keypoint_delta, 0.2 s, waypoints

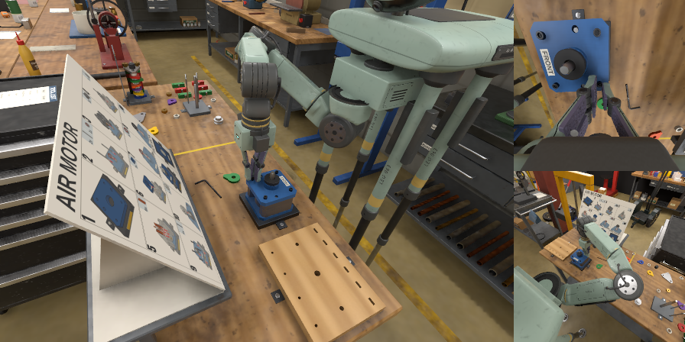R 17 444 526, 0 100 1, -91 0 -40, 8. Base. Camera 524, 4 64 77, 100 -7 0

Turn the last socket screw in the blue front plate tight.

R500500499496500498504500503 B500500500
